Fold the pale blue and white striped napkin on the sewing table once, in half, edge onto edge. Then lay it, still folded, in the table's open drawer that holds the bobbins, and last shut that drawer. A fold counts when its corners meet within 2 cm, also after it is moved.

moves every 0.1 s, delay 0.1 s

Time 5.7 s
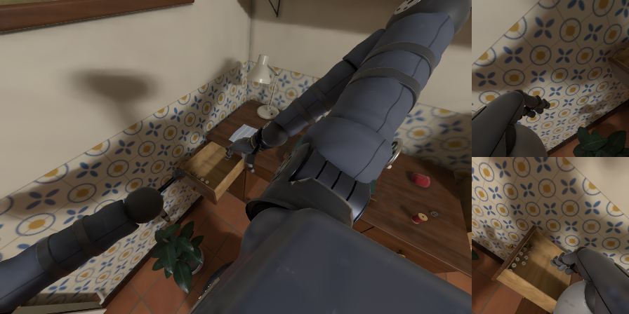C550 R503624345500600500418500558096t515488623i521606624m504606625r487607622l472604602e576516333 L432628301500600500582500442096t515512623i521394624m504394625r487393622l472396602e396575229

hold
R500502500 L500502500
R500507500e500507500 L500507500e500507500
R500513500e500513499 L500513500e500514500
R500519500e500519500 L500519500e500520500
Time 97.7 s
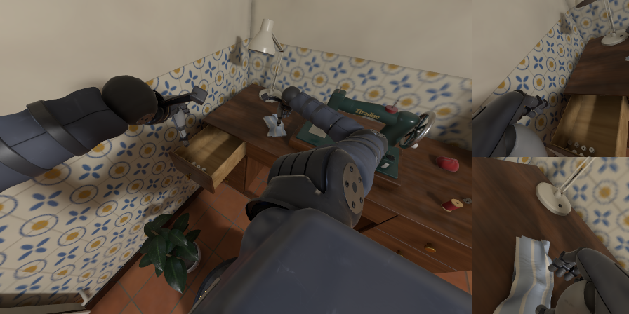C550 R556630421500600499522501598054t515524624i521593626m504593625r488594621l473590609e589580326 L462576342508597521515520403096t515512623i521394624m504394625r487393622l472396602e408537246

R498504503500483500500l500501500
R498504503500483501500l500502500
R497505502500482501500l499503499
R498505502500482500500l499503499
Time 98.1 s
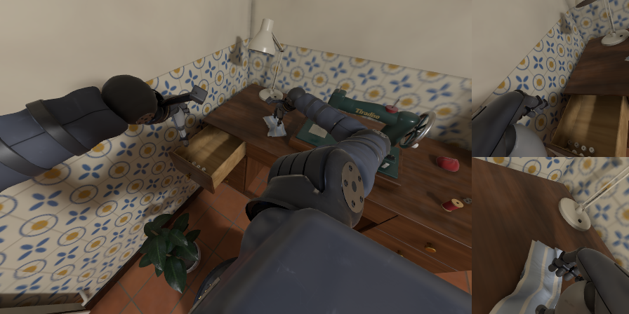C550 R555632422500600499492501600054t515524624i521593626m504593625r488594621l473592608e590580325 L462576342508597521515520403096t515512623i521394624m504394625r487393622l472396602e408537246

R498506502500485500500
R498507502500488500500
R499509502500492500500
R499512501500495500500
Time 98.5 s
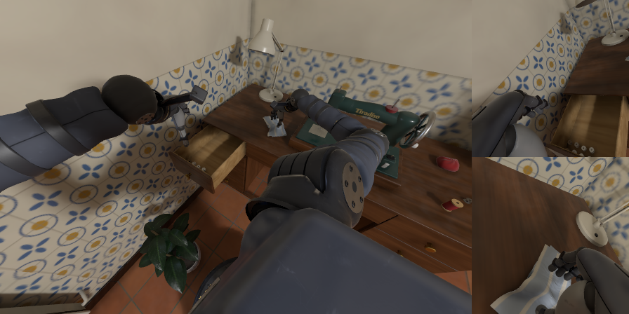C550 R554635423500600499474501597054t515524624i521593626m504593625r488594621l472595607e589580326 L462576342508597521515520403096t515512623i521394624m504394625r487393622l472396602e408537246

R499514500e499500501
R500515499
R500514499
R500512500
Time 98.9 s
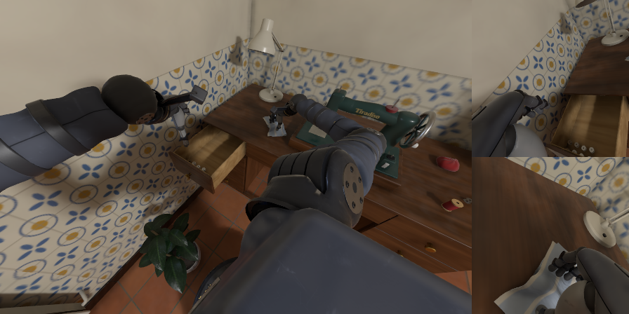C550 R554642423500600499471501596054t515524624i521593626m504593625r488594621l472595607e588580327 L462576342508597521515520403096t515512623i521394624m504394625r487393622l472396602e408537246

R500507500
hold
hold
hold
hold
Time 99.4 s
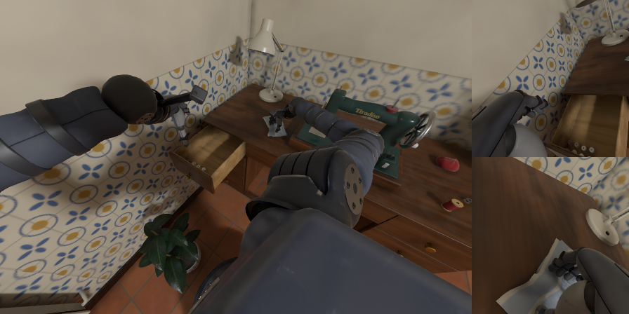C550 R554644423500600499471501596054t515524624i521593626m504593625r488594621l472595607e588581327 L462576342508597521515520403096t515512623i521394624m504394625r487393622l472396602e408537246

hold
R500501499
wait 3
Rt497479500
Rt496480501
Rt497482500
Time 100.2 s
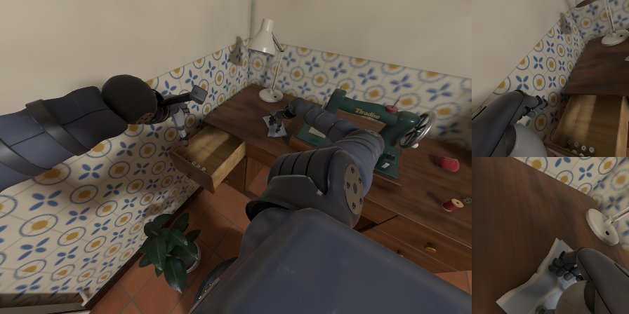C550 R554644423500600499471501596059t514520625i521594626m504593625r488594621l472595607e588581327 L462576342508597521515520403096t515512623i521394624m504394625r487393622l472396602e408537246

Rt498488499
Rt499491499
hold
hold
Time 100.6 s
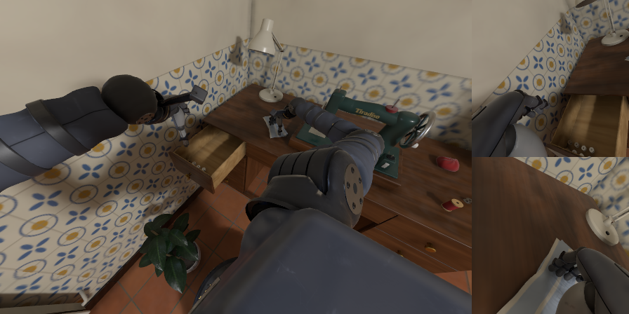C550 R554644423500600499471501596080t511499624i521594626m504593625r488594621l472595607e588581327 L462576342508597521515520403096t515512623i521394624m504394625r487393622l472396602e408537246

hold
hold
R498501500501502500500
R494501499502504501500
R489501497501507501500
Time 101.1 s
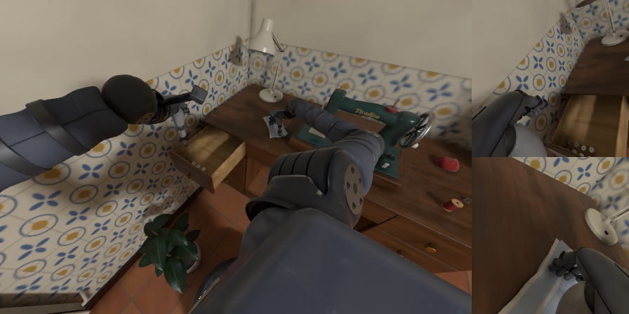C550 R553644423500600501474499597082t510496624i521593626m504593625r488594621l472595607e588582326 L462576342508597521515520403096t515512623i521394624m504394625r487393622l472396602e408537246

R486501497500510500500
R483501497500512500500
R482501497500513500500
R483501497500513500500
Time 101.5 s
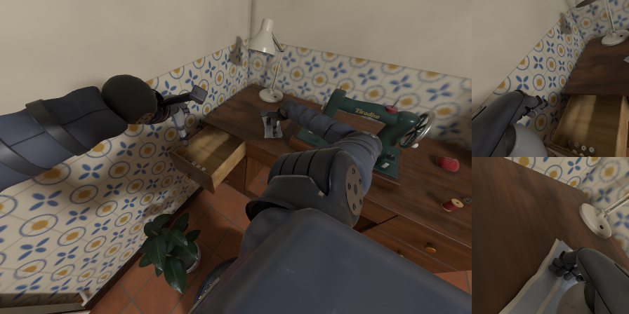C550 R547644422499600501489499599082t510496624i521593626m504593625r488594621l472595607e587583327 L462576342508597521515520403096t515512623i521394624m504394625r487393622l472396602e408537246

R484500497500512500500e494500507
R487500497500510500500
R492500498500507500500
R496500499
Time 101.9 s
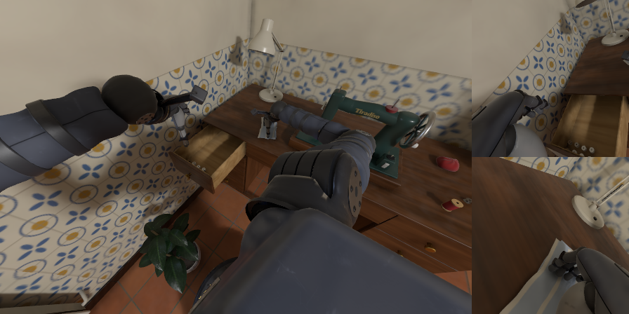C550 R541644421500600501505499600082t510496624i521593626m504593625r488594621l472595607e585583329 L462576342508597521515520403096t515512623i521394624m504394625r487393622l472396602e408537246

hold
hold
R497500499500502500500
R494500498500505500500
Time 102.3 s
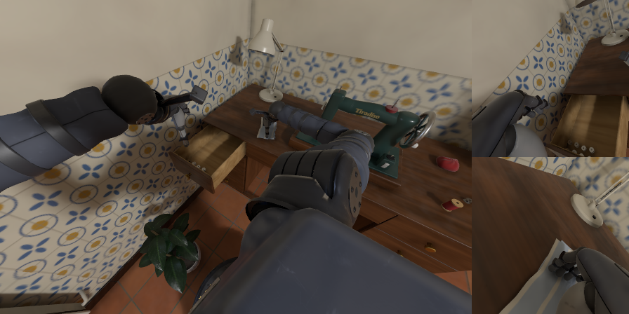C550 R540644420500600501508499600082t510496624i521593626m504593625r488594621l472595607e584584329 L462576342508597521515520403096t515512623i521394624m504394625r487393622l472396602e408537246

R490501497500509500500
R487501496500512500500
R484500495500514500500
R483500495500514500500
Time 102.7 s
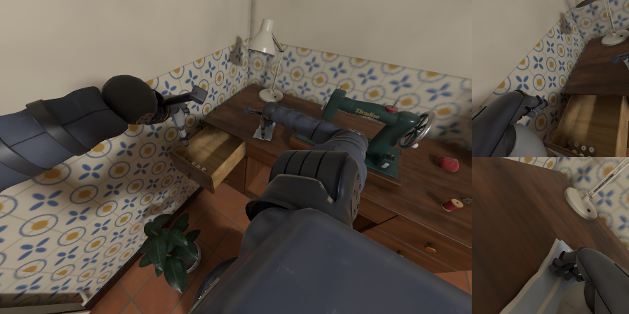C550 R536644419500600501522499598083t510496624i521594626m504594625r488594621l472595607e582585331 L462576342508597521515520403096t515512623i521394624m504394625r487393622l472396602e408537246

R484500495500514500500
R485500495500513500500
R488500495500509500500e490501508
R492500497500506500500
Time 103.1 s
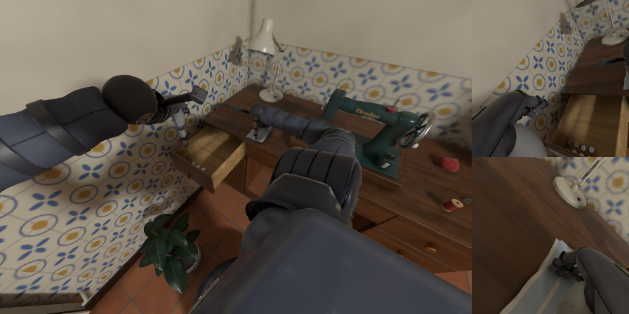C550 R528644417500600501542499591082t510496624i521593626m504593625r488594621l472595607e575587336 L462576342508597521515520403096t515512623i521394624m504394625r487393622l472396602e408537246

R496500498
hold
hold
hold
R500494500
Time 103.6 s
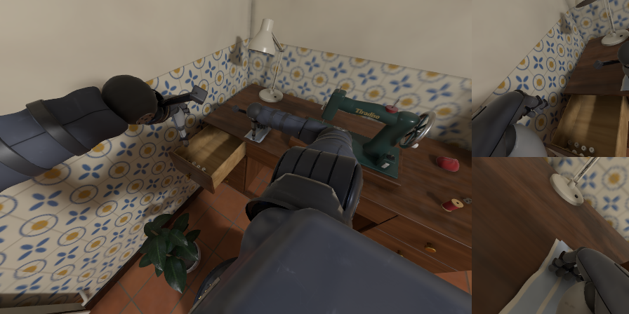C550 R527644416500600501544499590082t510496624i521593626m504593625r488594621l472595607e574587337 L462576342508597521515520403096t515512623i521394624m504394625r487393622l472396602e408537246

R500487500
R501480498500499500500
R502478496500496500500
R504484495499494500500
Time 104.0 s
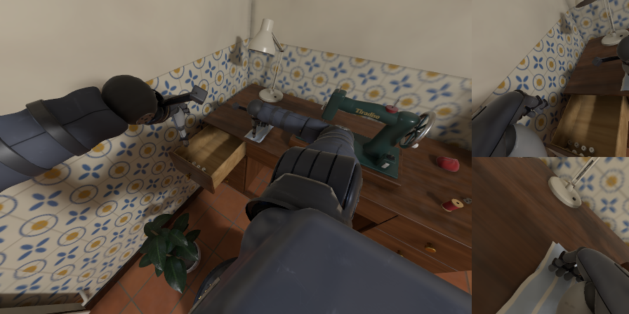C550 R527639416500600501544499590082t510496624i521593626m504593625r488594621l472595607e576585337 L462576342508597521515520403096t515512623i521394624m504394625r487393622l472396602e408537246

R503493497499496500500
hold
hold
R502497496500495500500
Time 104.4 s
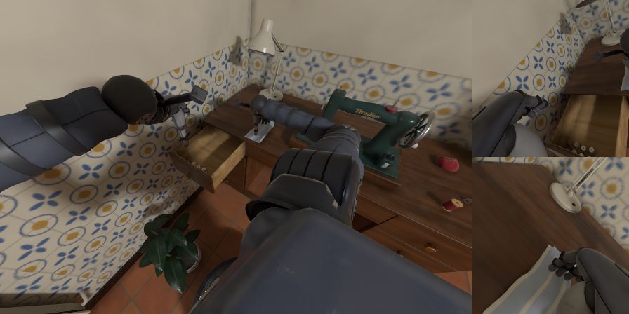C550 R529635415500600500539500592082t510496624i521593626m504593625r488594621l472595607e578584335 L462576342508597521515520403096t515512623i521394624m504394625r487393622l472396602e408537246

R506494492500490500500
R509493489500487500500
R510492488500485500500
R510492487500484500500
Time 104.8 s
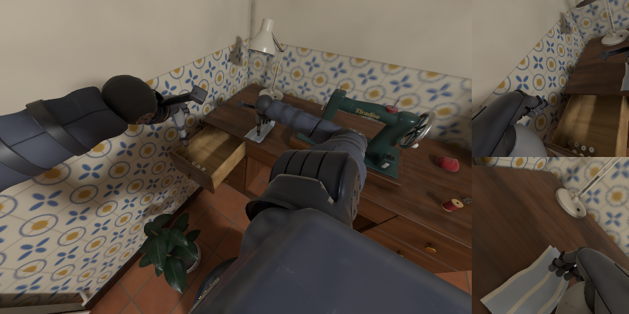C550 R531633412500600500527500596082t510496624i521593626m504593625r488594621l472595607e582585331 L462576342508597521515520403096t515512623i521394624m504394625r487393622l472396602e408537246

R510493487500484500500
R509494488500485500500
R508494490500486500500
R506495492499490500500
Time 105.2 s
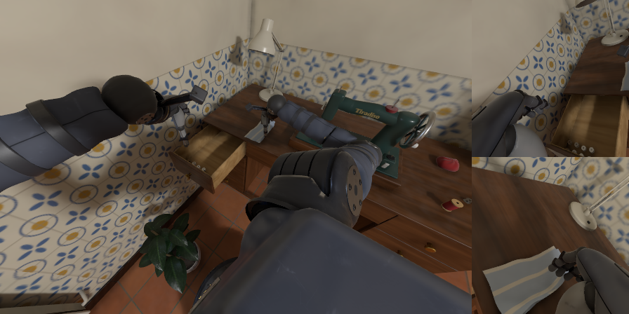C550 R535630406500600500500500600082t510496624i521593626m504593625r488594621l472595607e589588320 L462576342508597521515520403096t515512623i521394624m504394625r487393622l472396602e408537246

R504497494499494500500
R502498498500497500500
hold
hold
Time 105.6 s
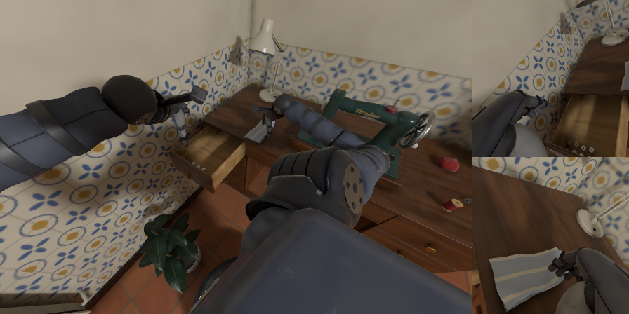C550 R537628404500600500492500600082t510496624i521593626m504593625r488594621l472595607e591588318 L462576342508597521515520403096t515512623i521394624m504394625r487393622l472396602e408537246

R500500499500500500500
hold
R500500499500497500500
R500501498499494500500
R501502497498491500500e504494498
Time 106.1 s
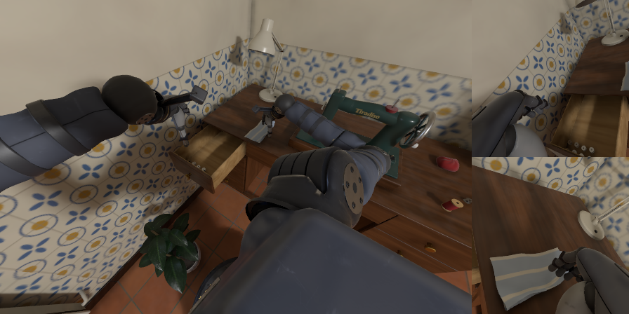C550 R537629404500600499487501599082t510496624i521593626m504593625r488594621l472595607e591588317 L462576342508597521515520403096t515512623i521394624m504394625r487393622l472396602e408537246

R501502496497488500500
R501502495497485500500
R501502494497483501500
R502503494496483501500e500503498
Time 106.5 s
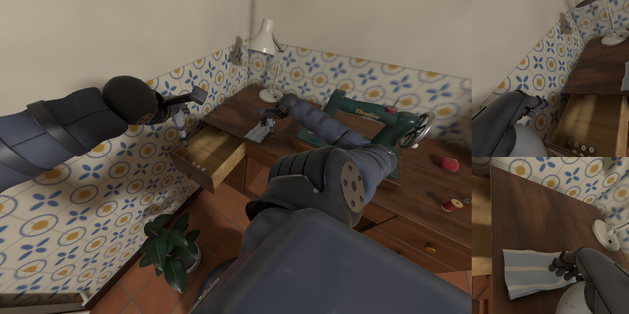C550 R538630401500600495466505594082t510496624i521593626m504593625r488594621l472595607e593585316 L462576342508597521515520403096t515512623i521394624m504394625r487393622l472396602e408537246

R502503494496484500500e497508499
R501503494497483500500
R501503494497483500500
R501502495497483500500
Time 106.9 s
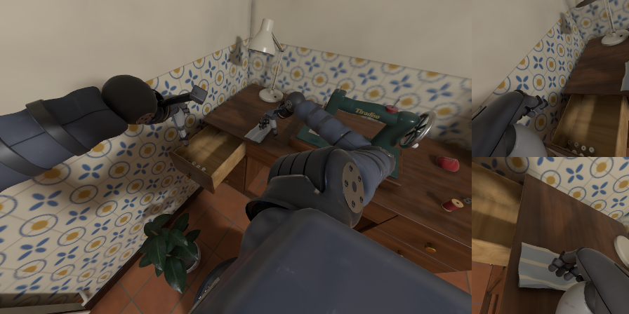C550 R538631399502600491446509584082t510496624i521593626m504593625r488594621l472595607e592587316 L462576342508597521515520403096t515512623i521394624m504394625r487393622l472396602e408537246

R501502495496483500500
R501503495496484500500
R501504494497486500500
R501505495498489501500
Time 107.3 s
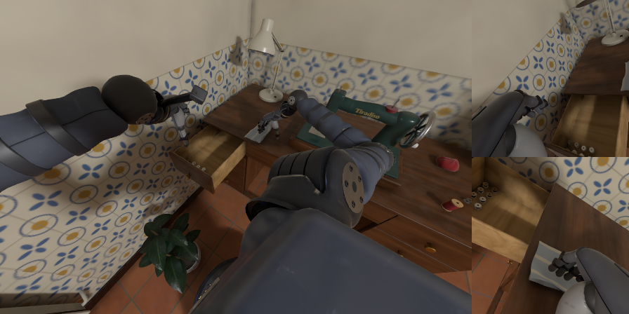C550 R539632396505599486426513566082t510496624i521593626m504593625r488594621l472595607e591585318 L462576342508597521515520403096t515512623i521394624m504394625r487393622l472396602e408537246

R502508497499492500500
R502510498499496500500
R501511499
R501512499
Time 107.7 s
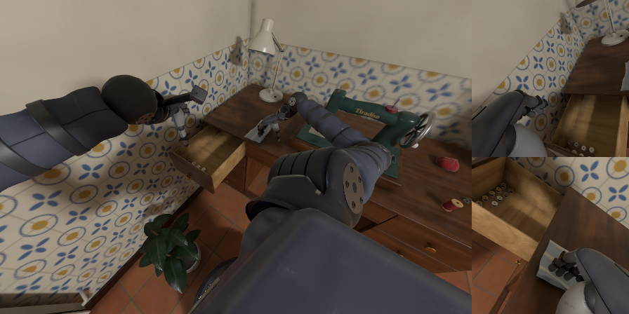C550 R540636395506599484421514560082t510496624i521593626m504593625r488594621l472595607e591586319 L462576342508597521515520403096t515512623i521394624m504394625r487393622l472396602e408537246

R501510499
R500506499
hold
R500500500
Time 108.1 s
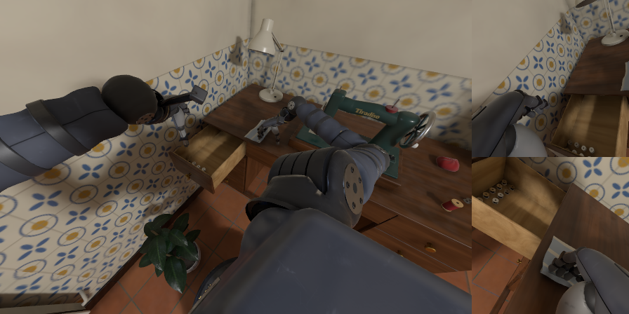C550 R540640395506599484421514560082t510496624i521593626m504593625r488594621l472595607e590587318 L462576342508597521515520403096t515512623i521394624m504394625r487393622l472396602e408537246

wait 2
R501500499502500499500
R501501498503499498500
R502502497502499498500
R503503497501500498500
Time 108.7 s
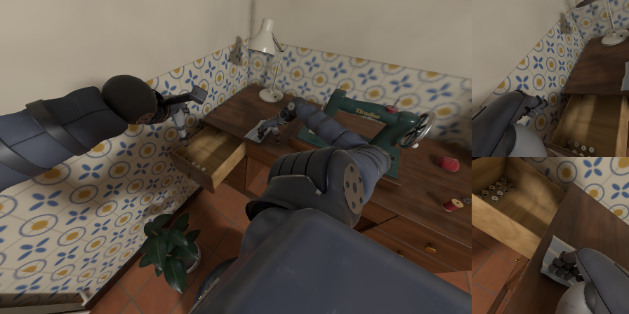C550 R540640395507599487421514560082t510496624i521593626m504593625r488594621l472595607e591587318 L462576342508597521515520403096t515512623i521394624m504394625r487393622l472396602e408537246

R504503497
R504503497
R503503497
R503503498
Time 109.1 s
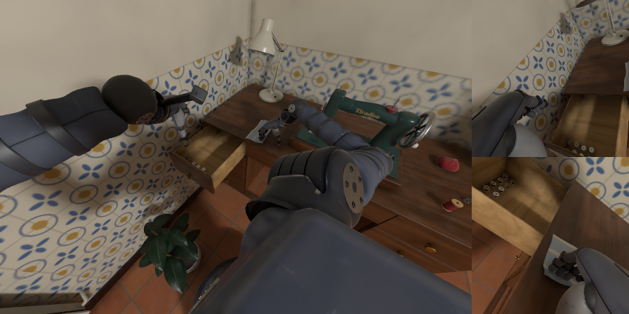C550 R542641394509599488421514560082t510496624i521593626m504593625r488594621l472595607e592588316 L462576342508597521515520403096t515512623i521394624m504394625r487393622l472396602e408537246

R502502499
hold
hold
hold
R500494499t505508500i500492500m500491500r500491500l501492502
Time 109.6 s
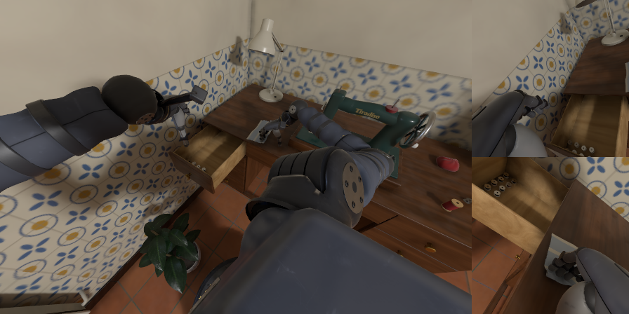C550 R542642393509599488421514560082t510496624i521594626m504593625r488594621l472595607e592588315 L462576342508597521515520403096t515512623i521394624m504394625r487393622l472396602e408537246

R499488500501499501500t505512500i500489500m500488500r500488500l501489502
R497487505502497502500t504511500i500489500m500488500r500488500l500489501
R495489509504494503500t501512500i500489500m500488500r500488500l500488500
R493492513505491504500t500512500i500488500m500488500r500488500l500488500e496497509
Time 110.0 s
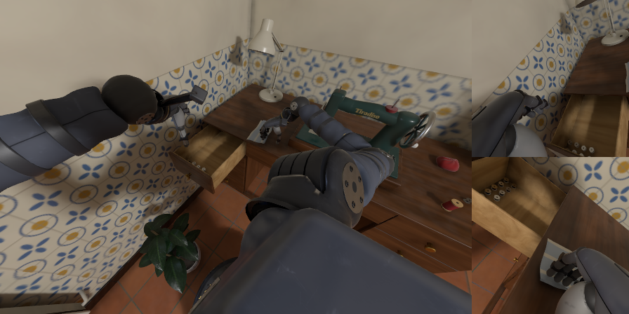C550 R541637395506599491418510557055t515509624i521580626m504579625r488579622l473580609e591588316 L462576342508597521515520403096t515512623i521394624m504394625r487393622l472396602e408537246

R492494514506490504500t500511500i500488500m500489500r500489500l500490500
R493495512505492504500t500510500i500494500m500495500r500495500l500495500
R495497508503494503500t500499500m501500500r500497500l500498500
Rt500505499i500495499m500498500l500499500
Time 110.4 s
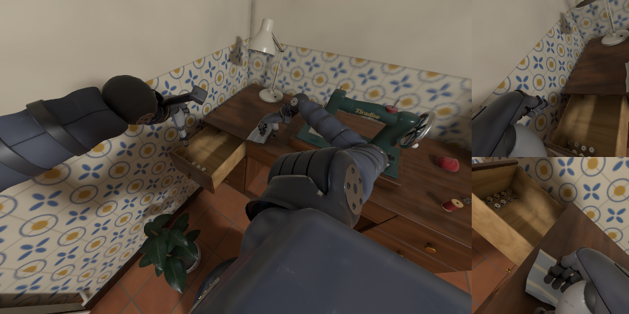C550 R538635400502600498412502547033t515521624i521570626m504569625r488570622l473571609e590588319 L462576342508597521515520403096t515512623i521394624m504394625r487393622l472396602e408537246

Rt500503500i500498500m500498500
Rt500505500
R500499500t500501500
Rt500507499i500496499m500498500
Rt500502500i501500500m500499500
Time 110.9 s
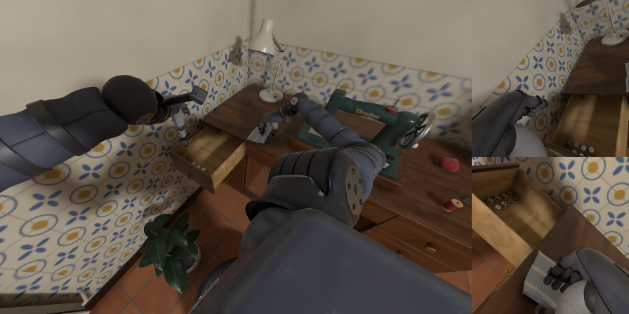C550 R538635401501600499411502546028t515524624i521568626m504568625r488568622l472570609e589588320 L462576342508597521515520403096t515512623i521394624m504394625r487393622l472396602e408537246

Rt500505499i500497499
Rt500499500i500502500m500501500
hold
Rt500498501
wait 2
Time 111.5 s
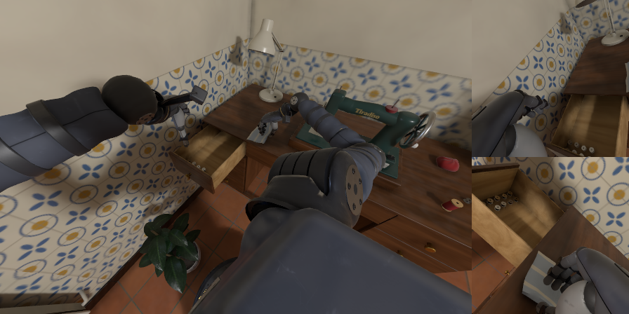C550 R538635401501600499411502546026t515527624i521567625m504567625r488568622l472570609e589588320 L462576342508597521515520403096t515512623i521394624m504394625r487393622l472396602e408537246

Rt500507501
hold
Rt501509500
Rt501507499
hold
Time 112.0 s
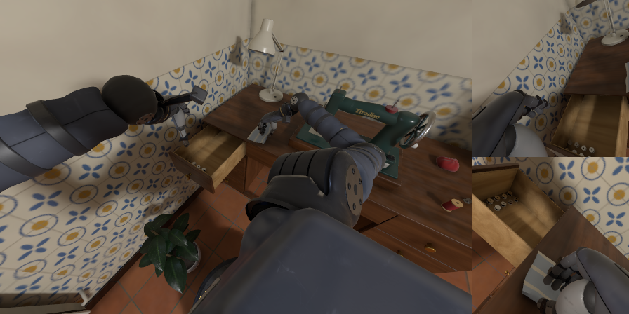C550 R538635401501600499411502546017t516535625i521567625m504567625r488568622l472570609e589588320 L462576342508597521515520403096t515512623i521394624m504394625r487393622l472396602e408537246

hold
hold
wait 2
R500505499
R499511498501500500500
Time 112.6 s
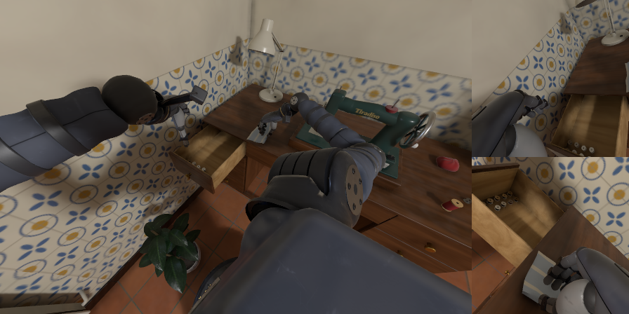C550 R538635401501600499411502546014t516538624i521567625m504567625r488568622l472570609e589588320 L462576342508597521515520403096t515512623i521394624m504394625r487393622l472396602e408537246

R499514498501500501500
R499513499
R500513498
R500512498
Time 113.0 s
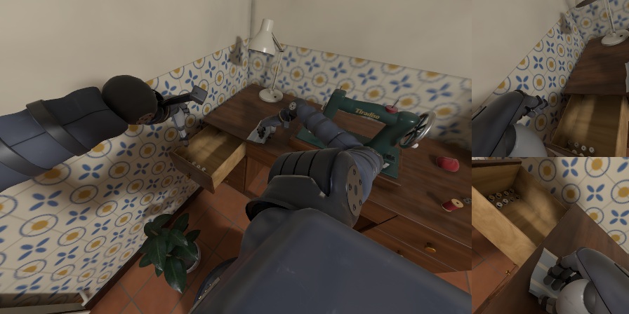C550 R538641400501600500411501546014t516538624i521567625m504567625r488568622l472570609e589590319 L462576342508597521515520403096t515512623i521394624m504394625r487393622l472396602e408537246

R500507499
R500502500
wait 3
R500501500
hold
R500502499500500501500
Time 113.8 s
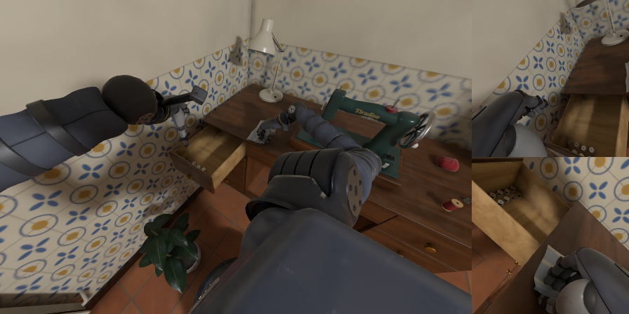C550 R538644400501600500411501546014t516538624i521567625m504567625r488568622l472570609e588591318 L462576342508597521515520403096t515512623i521394624m504394625r487393622l472396602e408537246

hold
R500502500500500500500
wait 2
Rt499502500i500498500m500497500r500496500l500496500
Rt499503500i500497500m500496500r500495500l500495500
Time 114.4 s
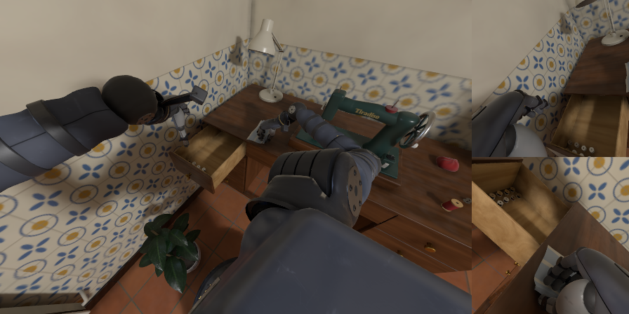C550 R538644400500600500411500546013t516538624i521566625m504566625r488567622l472569609e588592318 L462576342508597521515520403096t515512623i521394624m504394625r487393622l472396602e408537247

Rt499503500m500496500r500495500l500495500
Rt499503500i500497500m500496500r500495500l500495500
Rt500503500i500497500m500496500r500495500l500495500
Rt500505500m500496500r500495500l500495500
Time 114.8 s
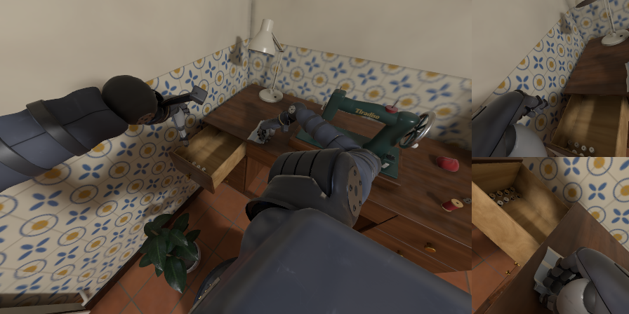C550 R538644400500600500411500546006t515541624i521563625m504562625r488561622l472563609e588592318 L462576342508597521515520403096t515512623i521394624m504394625r487393622l472396602e408537247

Rt500505500i500497500m500496500r500495500l500495500
Ri500496500m500495500r500495500l500495500
Rt500504499m500495500r500495500l500495500
Rt500503499i500495500m500495500r500495500l500494500
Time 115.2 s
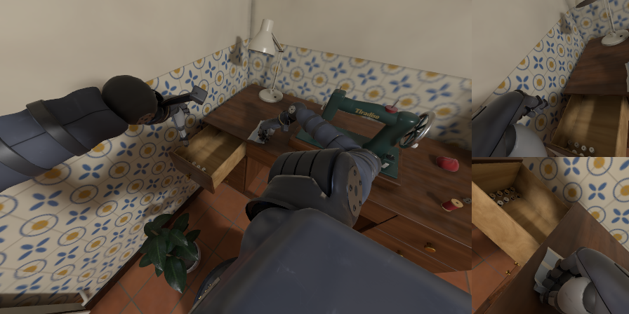C550 R538644400500600500411500546001t515543625i521561625m504558626r488555622l472557609e588592318 L462576342508597521515520403096t515512623i521394624m504394625r487393622l472396602e408537247

Rt500501499i500495500m500494500r500495500l501494500
Ri500494500m500499500r500495500l501495500
Ri500493499m500500499r500496500
Rt500503499i500493499
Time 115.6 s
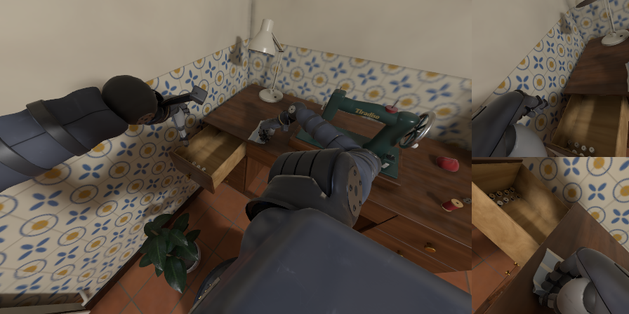C550 R538644400500600500411500546001t515540626i521557626m504555626r488549622l473550609e588592318 L462576342508597521515520403096t515512623i521394624m504394625r487393622l472396602e408537247

R501503499t500507497i500496498m500497499r500500499l500501500
Rt501515494i499493497m500495498r500501500
Rt502522491i499490496m501493498
Rt502523491i499489496
hold
Rm500493497
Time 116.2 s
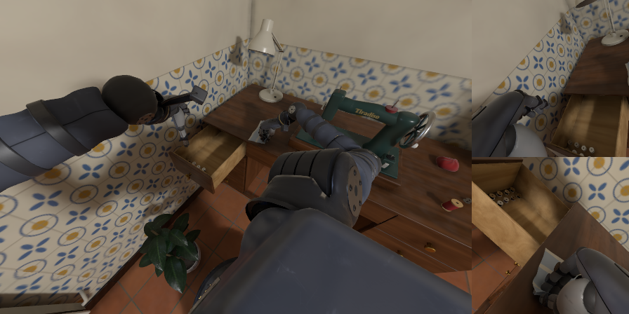C550 R538644400500600500411500546000t515540625i520556626m504554626r488549622l473550609e588592318 L462576342508597521515520403096t515512623i521394624m504394625r487393622l472396602e408537247

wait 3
R501500500501500502500
R502500499502500504500
R502498498504500508500
R503495498505500511500
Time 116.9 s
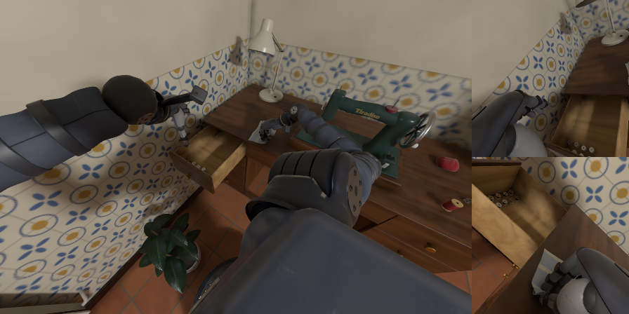C550 R538644400495600502411495546000t515541625i520556626m504554626r488549622l473550609e588593317 L462576342508597521515520403096t515512623i521394624m504394625r487393622l472396602e408537246

R504496498507500513500
R505500497507500514500
R504503497507500514500
R504503498506500512500
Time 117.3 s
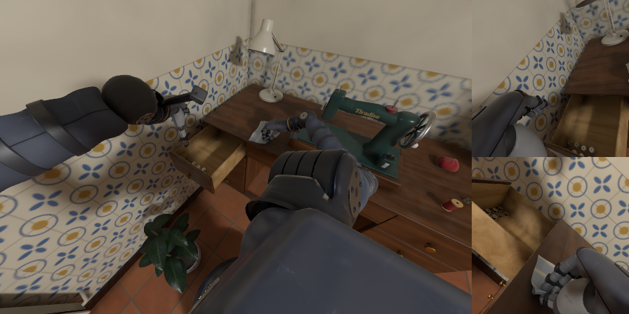C550 R539643399476596512414473544000t515541625i520556626m504555626r488549622l473550609e587601309 L462576342508597521515520403096t515512623i521394624m504394625r487393622l472396602e408537246

R503503499505500509500
R502502499503500506500
R501501499501500503500
hold
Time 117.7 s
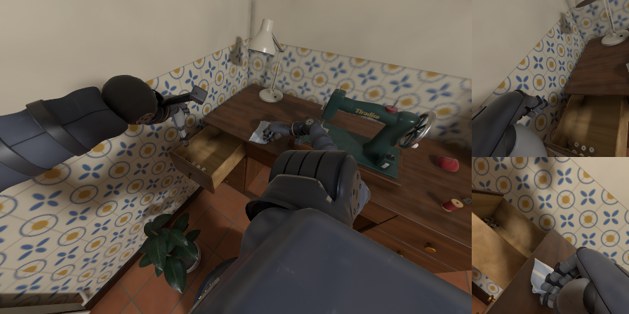C550 R540643399464591518419460542000t515541625i520556626m504555626r488549622l473550609e583607305 L462576342508597521515520403096t515512623i521394624m504394625r487393622l472396602e408537246

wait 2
Rt502520492i500490496m501494497r500501500l500502500
Rt501507496i500498498m500500498r500507500l498507500
Rt501493499i500506499m500507499r500513500l499513501
Rt500488500i500508500m500508500r500510499l500511500
Rt500487501i500509501m500508501r500509499
